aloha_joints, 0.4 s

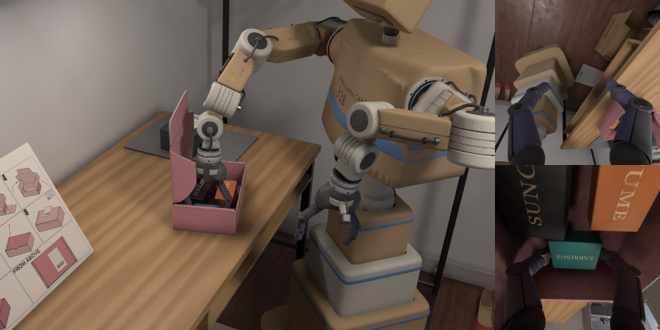R joints 97 -11 -123 53 -51 23 8, 487 -9 26, 9 19 -98, -91 42 0, 65, tips 0 -45 146, 0 37 146. L joints 129 61 -122 135 -67 10 -32, 313 304 136, 11 -18 -98, 96 -25 15, 91, tips 0 54 146, 0 -53 147. Torso joints 467. Base. Camera 825 1225 897, -30 -82 -49, -95 32 3
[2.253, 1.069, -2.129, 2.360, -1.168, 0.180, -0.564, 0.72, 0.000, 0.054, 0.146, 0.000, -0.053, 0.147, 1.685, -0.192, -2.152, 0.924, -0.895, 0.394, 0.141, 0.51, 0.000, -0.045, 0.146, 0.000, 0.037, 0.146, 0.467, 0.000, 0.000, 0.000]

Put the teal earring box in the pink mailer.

[2.239, 1.073, -2.115, 2.360, -1.175, 0.176, -0.564, 0.72, 0.000, 0.054, 0.146, 0.000, -0.054, 0.147, 1.811, -0.161, -2.129, 1.048, -0.914, 0.433, 0.217, 0.67, 0.000, -0.053, 0.146, 0.000, 0.049, 0.146, 0.468, 0.000, 0.000, 0.000]
